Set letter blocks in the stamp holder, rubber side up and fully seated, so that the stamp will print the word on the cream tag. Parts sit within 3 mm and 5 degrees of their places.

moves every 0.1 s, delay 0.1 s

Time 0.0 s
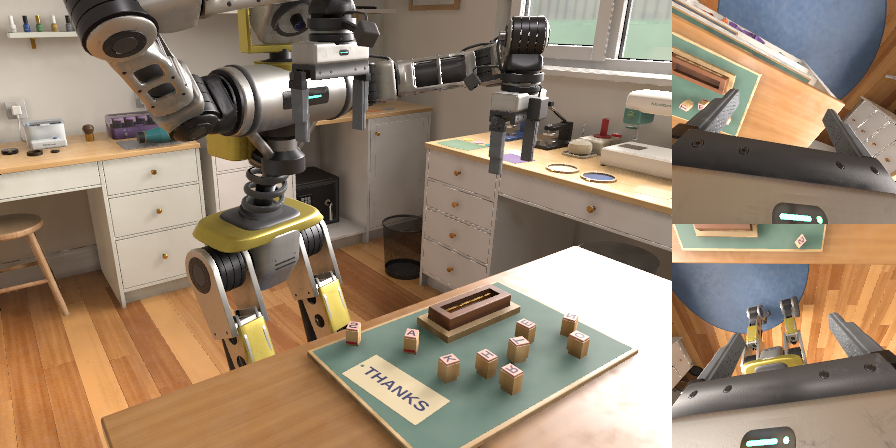C522 R498543446500600500432500427110e436500410 L578565480500600500568500573110e586526549

hold
B501500495
B503500484
B506500468
B509500453
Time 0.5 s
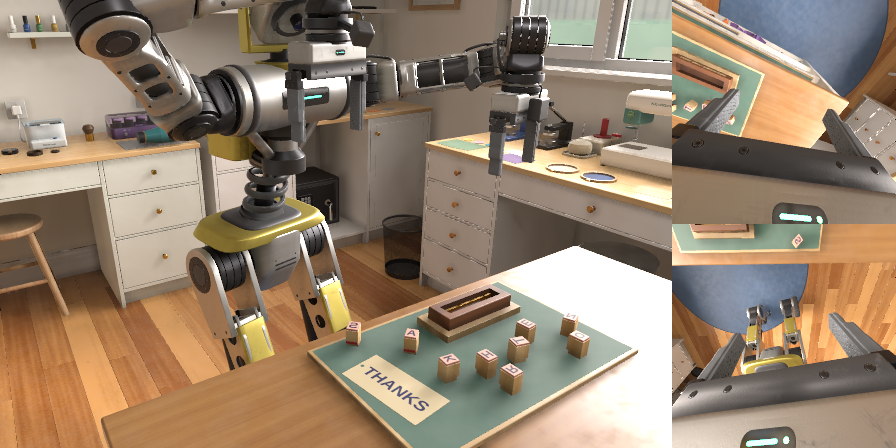C522 R495543444500600500428500430110e432500411 L576565473500600500572500570110e588526543

R499500499 L499500498 B512499442
B513499434
B513499430
B513499430
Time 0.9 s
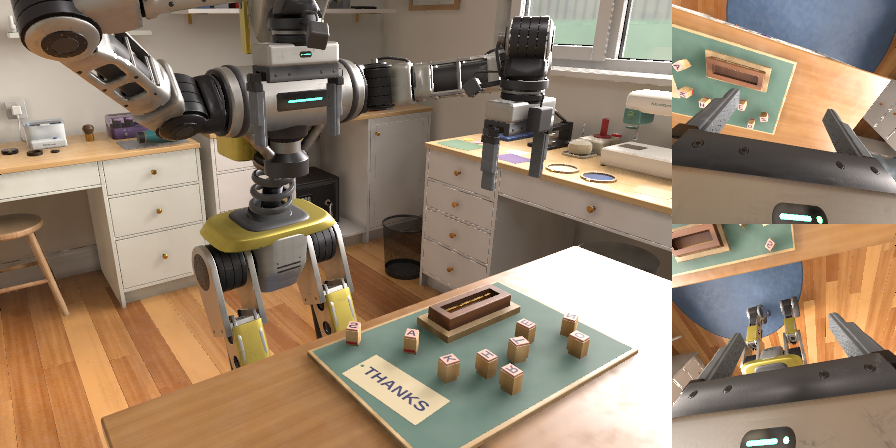C522 R483543435500600500416500446110e414500416 L568565448500600500584500555110e592526514

B513499435
B511500443
B509500455
B506500469
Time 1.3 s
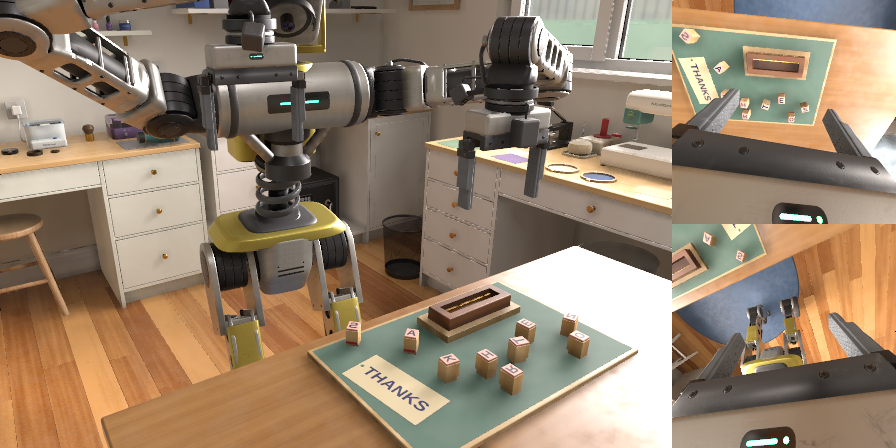C522 R470543430500600500408500461110e399500423 L556565428500600500592500539110e592526488

L501500501 B503500485
R501500500
hold
hold
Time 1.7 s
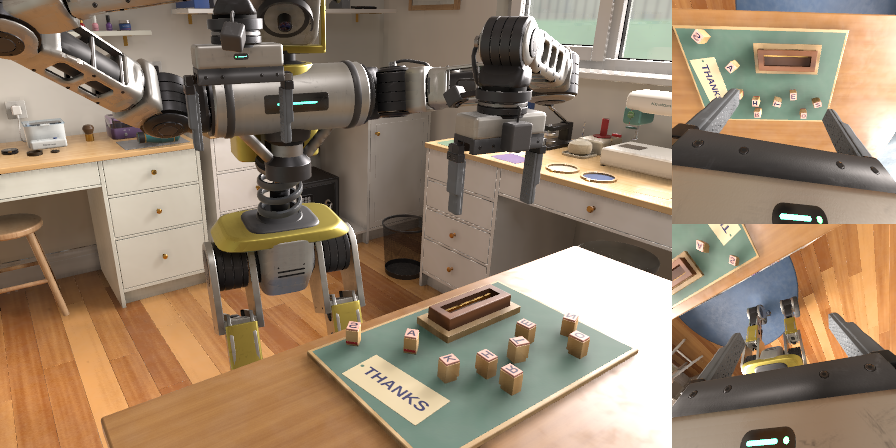C522 R468543429500600500407500463110e397500424 L554565425500600500593500537110e592526485

L500500500
hold
hold
R496500500 L502506495500501500460
R490500499 L504514488500501500460
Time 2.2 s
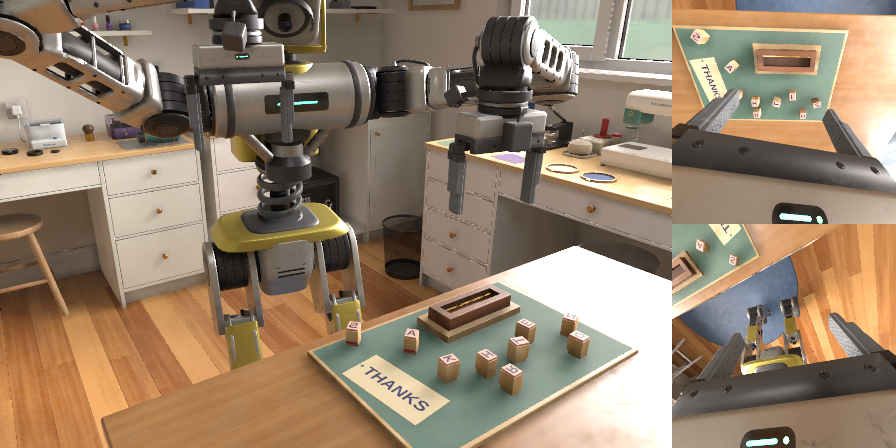C522 R468543429500600500407500463110e397501424 L555565425500600500593500537110e592527485

R481500498 L506527478500502500460
R474500497 L509538470500504500469
R469500497 L511548465500504500500
R468500497 L511552464500504500500
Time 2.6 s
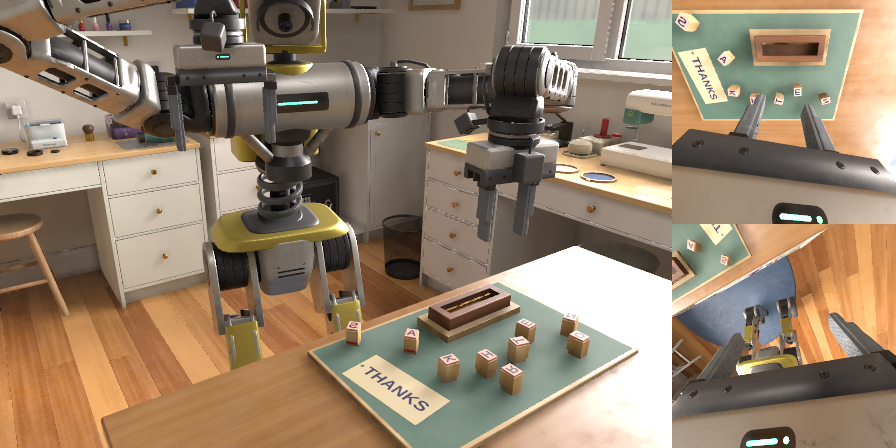C522 R459543428500600500407500463110e387505426 L558578415500600501595500533040e588534478

R469500497 L509550471499503500500
R472500498e478511514 L506544480499502499500
R479500499 L504531489
R487500499 L501518496499501500500
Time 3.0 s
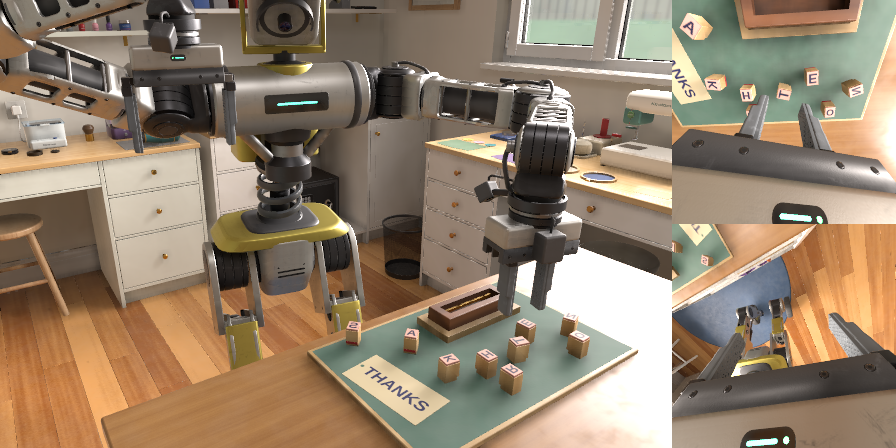C522 R447543426501600500407500463110e377511432 L562598404500600501596500529040e584542473

R494500499 L500508499
hold
hold
L500508501500499500500
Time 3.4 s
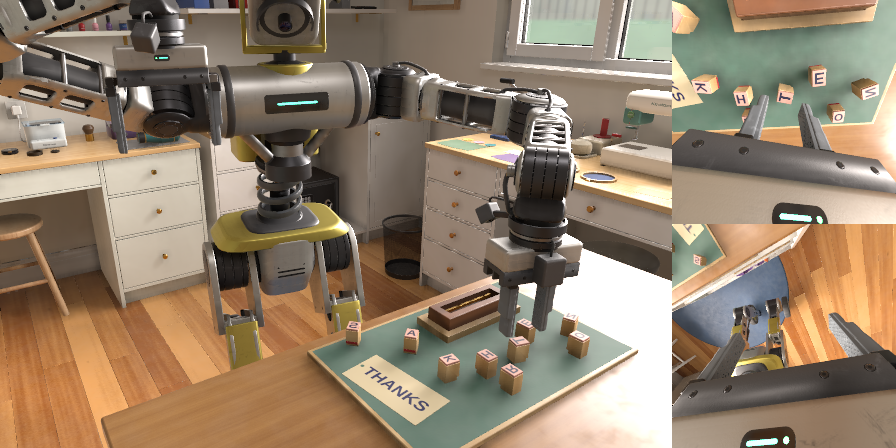C522 R444543426500600500407500463110e376512432 L562601404500600500596500528040e584543473

L500516501500498500500
R500500500 L501518500
L500515499500500500489
L500509500500500500500
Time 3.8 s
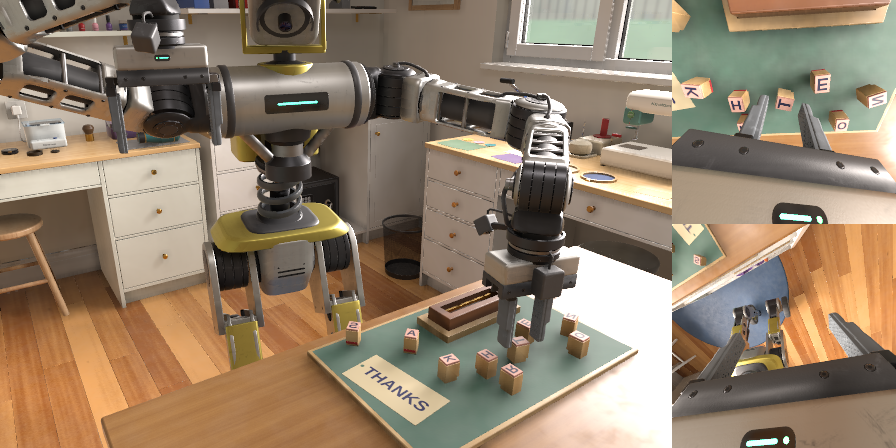C522 R444543426500600500407500463110e376512432 L563607404500600500595500530040e583546473

hold
hold
L500500500500500500471
hold
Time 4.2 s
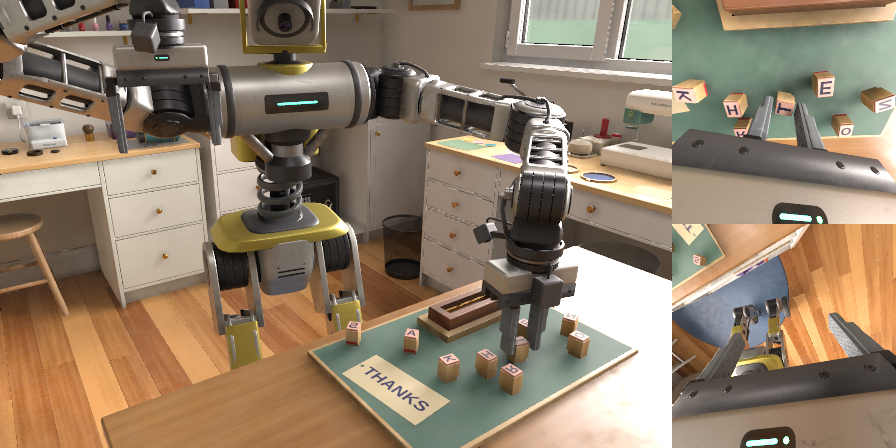C522 R444543426500600500407500463110e376512432 L563609404500600500595500530029e583546473

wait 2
L500499500
L500491500
L500481500500499500500
L499471502500497500500
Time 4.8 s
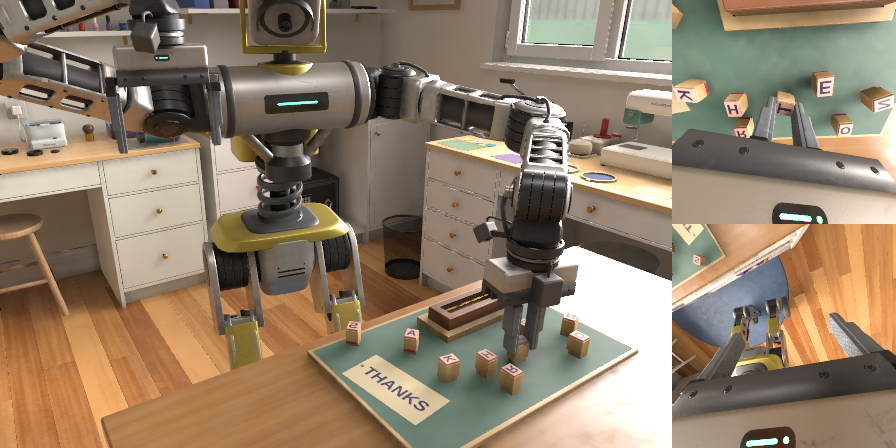C522 R444543426500600500407500463110e376512432 L563606404500600500595500530021e584544473

L497467504500492500500
L494473508500482500500
L491484512500473500500
L489493516500465500500
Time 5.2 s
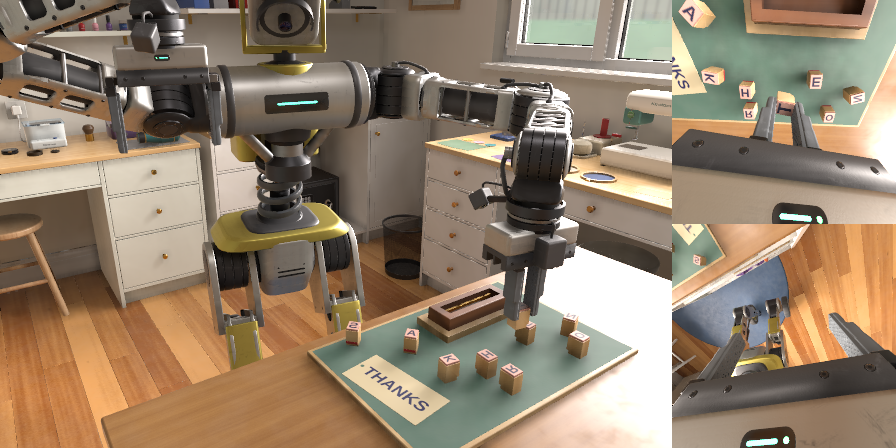C522 R444543426500600500407500463110e376512432 L561594407500600500588500548021e586540475

L488498518500461500500
L487500519501459500500e507497508
L487501519501458500500
L487500519500458500500
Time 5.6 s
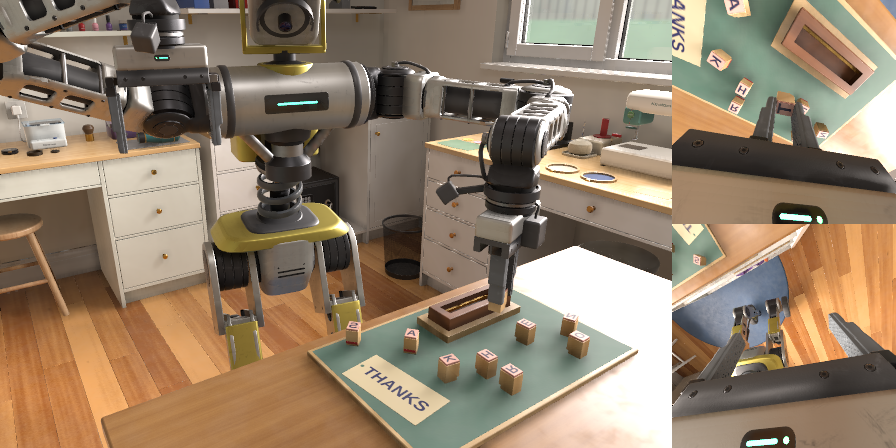C522 R444543426500600500407500463110e376512432 L555593414501600500547500588021e588539478

L487500519500458501500
L487500519500458501500
L487501519500458500500
L488502517500462500500
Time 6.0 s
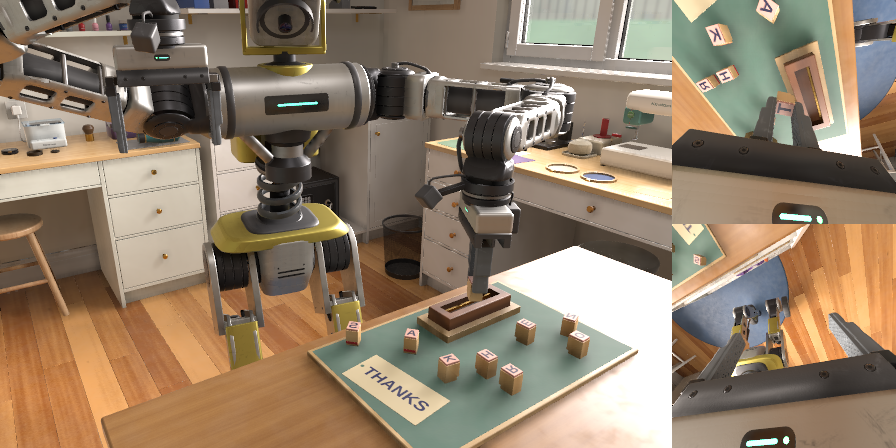C522 R444543426500600500407500463110e376512432 L550593421500600500494500600021e590540481

L490504514500467500500
L493508509500477500500
L496511505501488500500
L499511502501495501500
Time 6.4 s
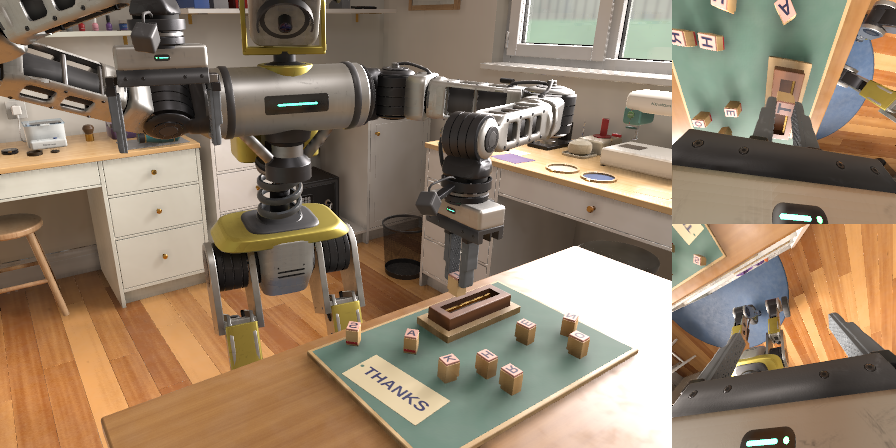C522 R444543426500600500407500463110e376512432 L545596427501600500447500585021e591542482

L500509501
hold
hold
hold
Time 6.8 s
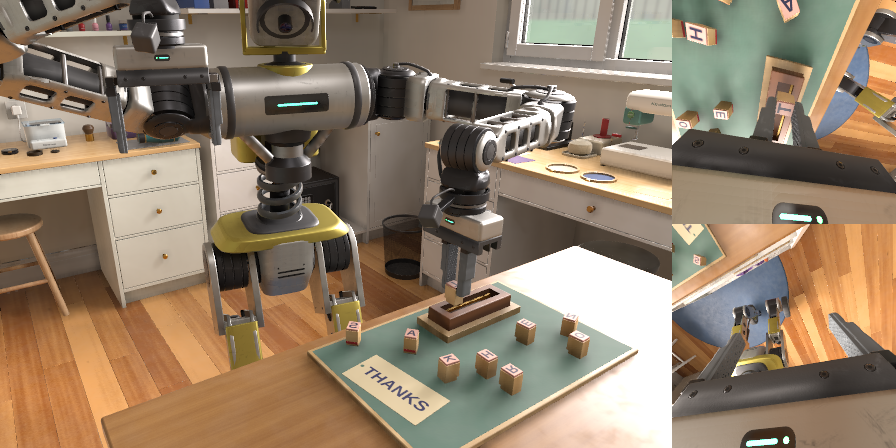C522 R444543426500600500407500463110e376512432 L545599428500600500445499583021e591543483

L499501499
L497502498
L496503497499501499500
L496503497
L497503498
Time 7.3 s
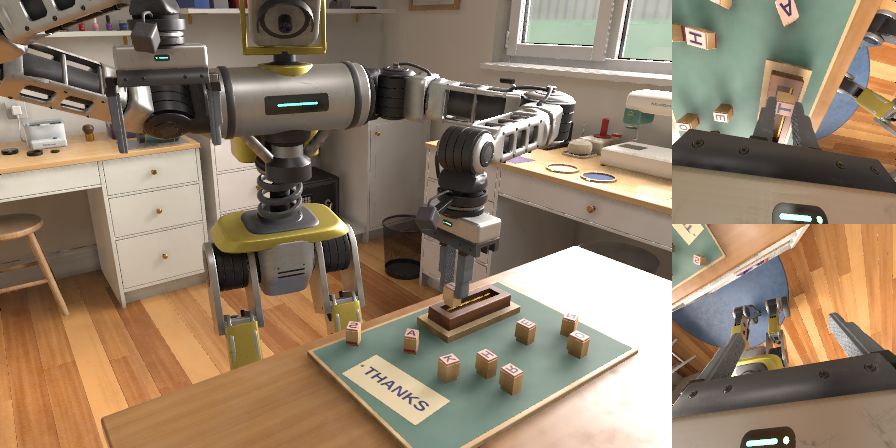C522 R444543426500600500407500463110e376512432 L543600427501600500445501584021e590543481

L499504499
L500504499
L500503498
L500503498
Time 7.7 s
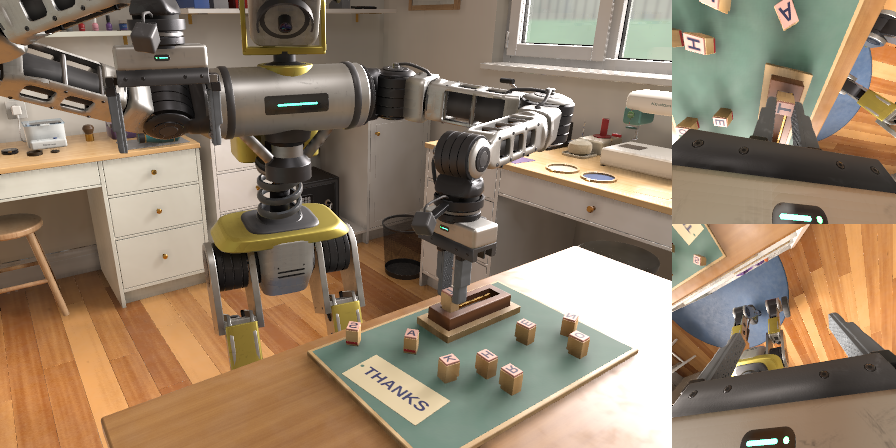C522 R444543426500600500407500463110e376512432 L543601426500600500445501584021e590544481

L500504499
L500505499
L500506500
L500506500
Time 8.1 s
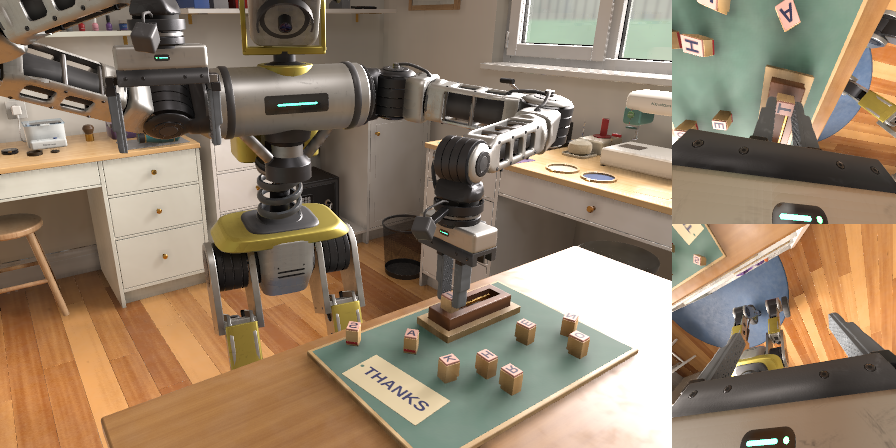C522 R444543426500600500407500463110e376512432 L543603426500600500445500584021e590545481

L500505500
L500503500
L500502500500500500519
hold
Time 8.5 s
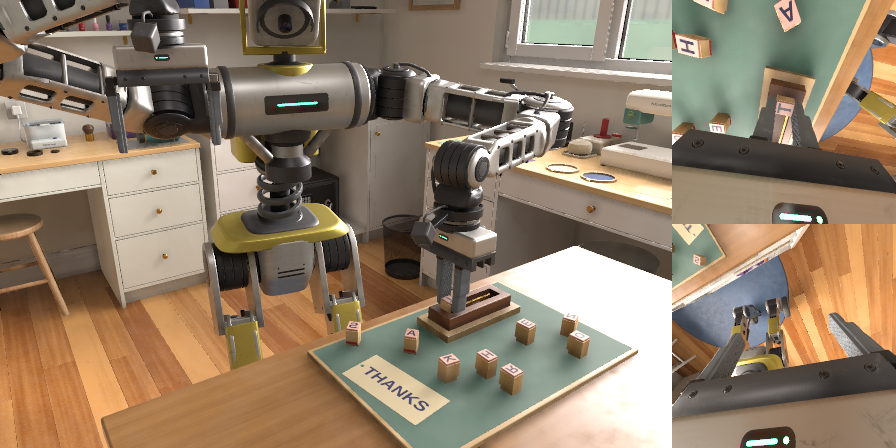C522 R444543426500600500407500463110e376512432 L543604426500600499445501584023e590545481

L500500500
hold
hold
hold
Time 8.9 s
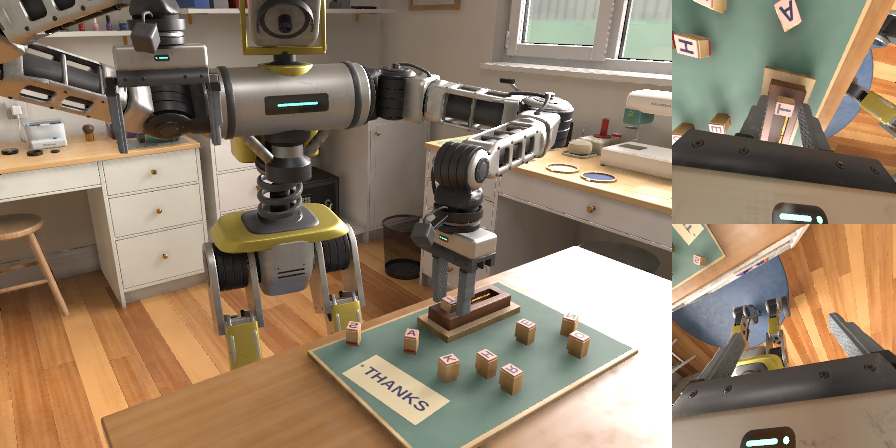C522 R444543426500600500407500463110e376512432 L543605426501600500445501584040e590545481

L500495500500500500490
L500491500
L501487496
L502485490
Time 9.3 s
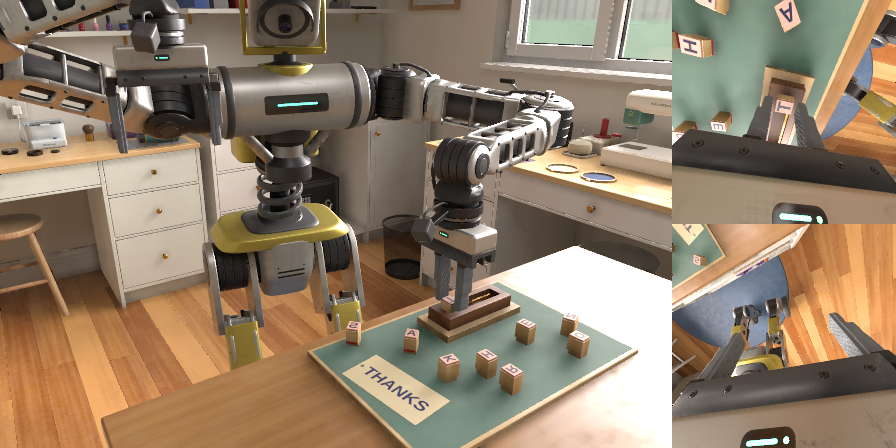C522 R444543426500600500407500463110e376512432 L543602426500600500445501584030e590544480

L504487478
L506493466500501500500
L508497456
L509500452500501500500
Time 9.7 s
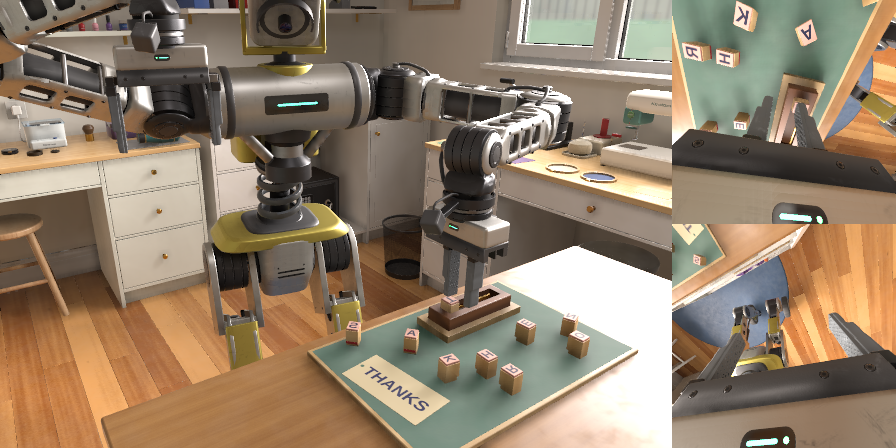C522 R444543426500600500407500463110e376512432 L546598415500600500446500584030e584542473

L508505458
L507510467
L504513480
L502512491
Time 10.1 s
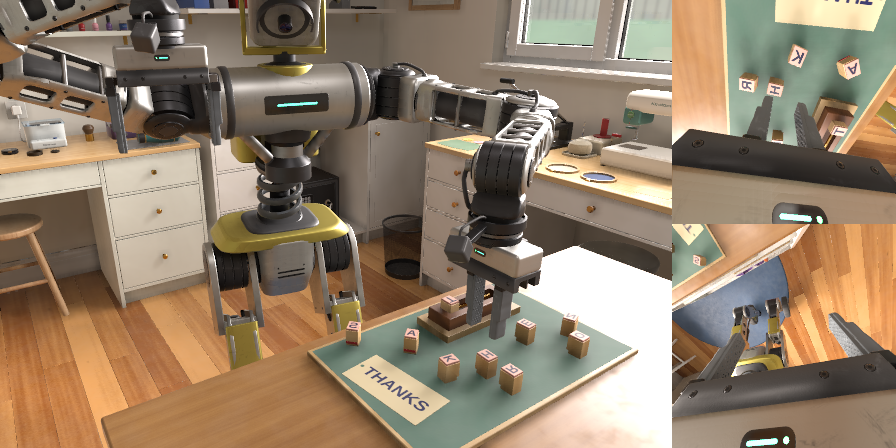C522 R444543426500600500407500463110e376512432 L549600399500600500447500585030e577543466

L501508498
L500503500500501500500
hold
L500500500500500500500
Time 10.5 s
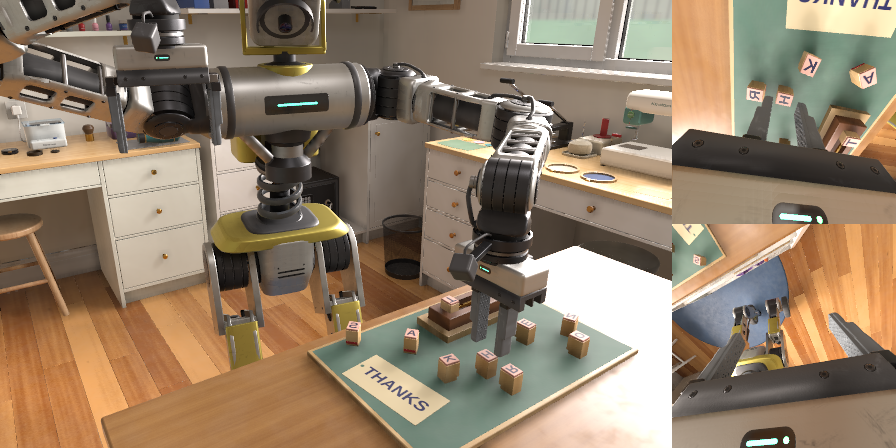C522 R444543426500600500407500463110e376512432 L550603397500600500447500585030e575545465

L501501500
L500506500
L500512499500501500500
L500514499
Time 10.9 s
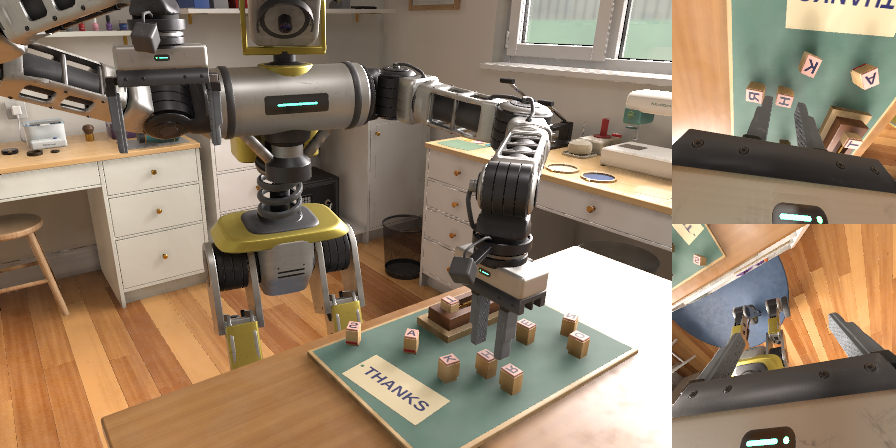C522 R444543426500600500407500463110e376512432 L550605397500600500447500585030e575545465

L500512500
L499507501
hold
L500500500
